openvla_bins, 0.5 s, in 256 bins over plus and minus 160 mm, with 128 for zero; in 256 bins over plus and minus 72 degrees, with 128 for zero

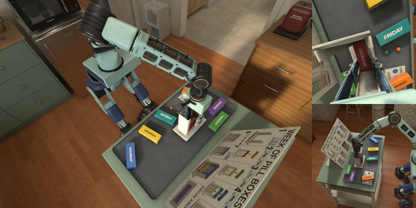R 173 71 750, 9 57 81, -70 -55 46, 39. Camera 717, -9 -57 -82

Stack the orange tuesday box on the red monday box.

128 127 127 128 128 128 97
